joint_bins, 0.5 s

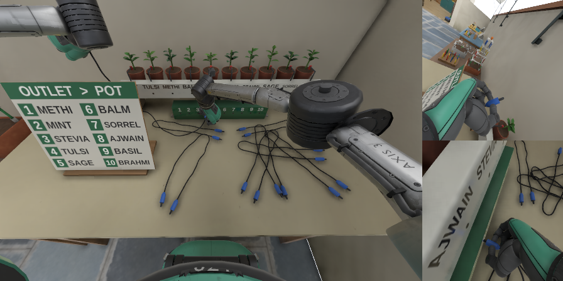R joints 91 -1 -105 47 -103 70 -21, 657 28 36, 40 48 -78, -4 -84 -54, 1, tips 18 36 106, 18 58 109, 6 45 63, -11 43 56, -22 41 51. L joints 132 55 -117 116 -142 100 2, 588 322 380, 94 13 -31, 17 -98 9, 1, tips 19 -37 106, 19 -60 107, 6 -46 62, -11 -44 55, -22 -42 51. Torso joints 242. Base. Head 0 43. Camera 135 0 490, 64 0 -77, 0 -100 0

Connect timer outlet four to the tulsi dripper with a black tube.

122 119 136 106 123 127 114 0 127 129 128 128 128 129 128 128 127 128 128 128 128 128 128 127 128 128 127 128 127 128 0 128 128 128 128 128 128 128 128 128 128 128 128 128 128 128 128 128 128 128 128 128
